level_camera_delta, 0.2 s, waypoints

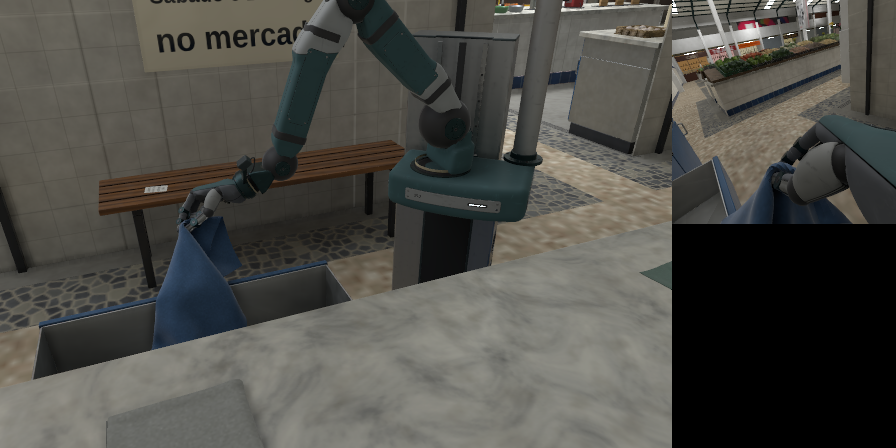R -312 491 932, -43 59 -69, -85 0 53, 0, tips 15 46 122, 16 62 125, 6 45 63. Camera 1392, 0 46 89, 100 1 0

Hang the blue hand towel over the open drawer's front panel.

R483588541500507500500t504518490i504475489m500500501
